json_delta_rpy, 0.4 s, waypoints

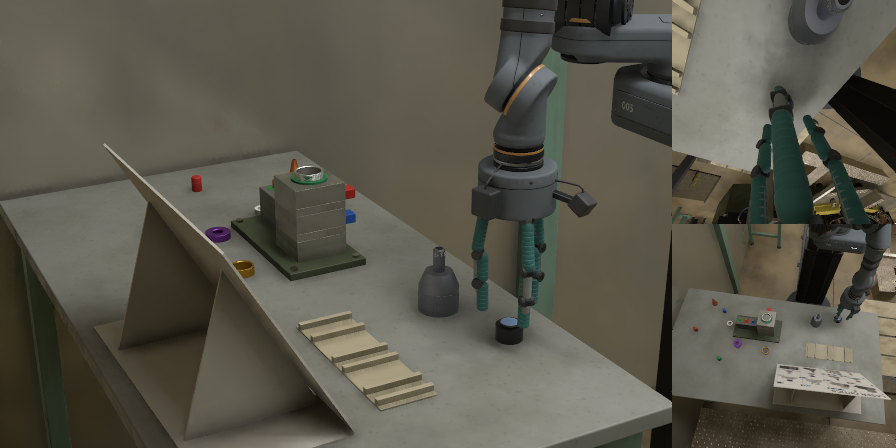R 441 104 53, -1 0 -100, -25 -97 0, 65. Camera 1237 1213 719, -40 -83 -38, -90 44 -2

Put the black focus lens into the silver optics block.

{"arm": {"position": {"x": 2.5, "y": -1.5, "z": -23.6}, "rotation": {"roll": 0.0, "pitch": -0.5, "yaw": -0.5}, "grip": 0.43}}
